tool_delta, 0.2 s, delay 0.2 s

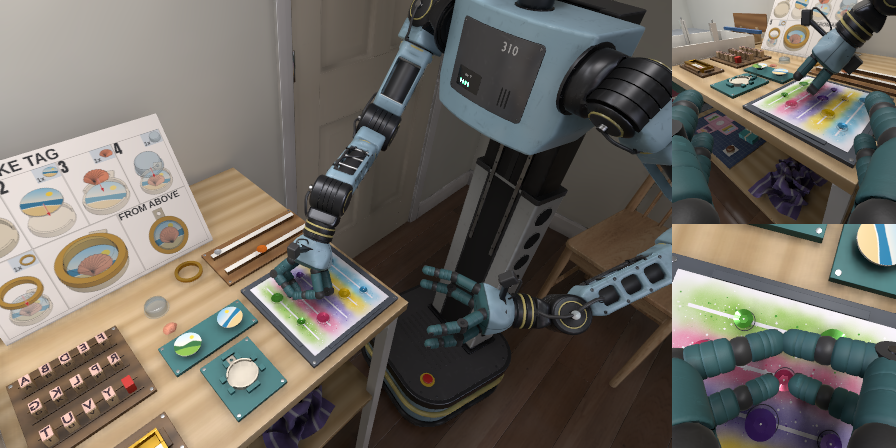R -56 656 509, -30 80 -51, -87 0 50, 0, tips 19 -7 108, 19 6 108, -19 11 109, -19 -11 110. L 189 576 445, -99 7 10, 10 2 99, 112, tips 19 66 131, 19 -66 131, -19 -66 131, -19 66 131. Base. Camera 1500, 3 66 75, 100 -4 0

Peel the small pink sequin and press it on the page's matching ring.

R496501505t500499500i500501500m500497498r500503498 B500500500
